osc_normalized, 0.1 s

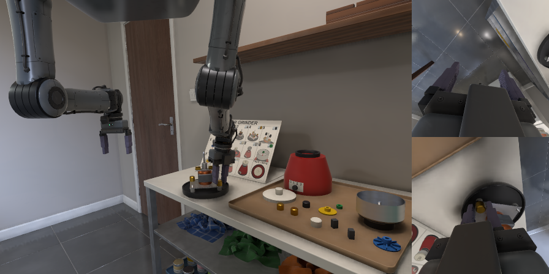R 367 -175 58, 5 13 -99, -49 87 9, 29. L 381 234 189, 0 0 -100, -15 -99 0, 94. Base. Camera -559 -178 365, 99 5 -14, 5 -100 -5

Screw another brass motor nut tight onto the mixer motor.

[0.000, 0.000, 0.000, 0.000, 0.000, 0.000, 0.38, 0.000, 0.000, 0.000, 0.000, 0.000, 0.000, -1.00, 0.000, 0.000, 0.000]
